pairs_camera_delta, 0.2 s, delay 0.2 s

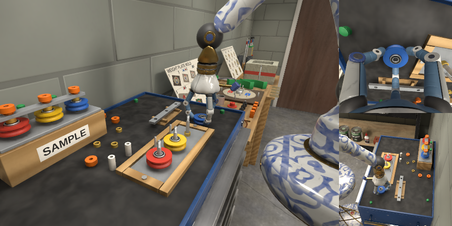R 111 13 657, -1 91 41, -76 26 -59, 51, tips 0 -33 146, 29 17 146, -30 17 146. Base. Camera 295, 1 -91 -41

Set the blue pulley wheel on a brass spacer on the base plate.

position x=-2 y=-25 z=-17 rotation rx=+0.0 ry=+0.4 rz=+0.2 grip=-15 thumb thumb_x=+0 thumb_y=+8 thumb_z=-2 index index_x=-9 index_y=-5 index_z=-3 middle middle_x=+11 middle_y=-6 middle_z=-3 | base forward=+0 left=+0 turn_left=+0.0
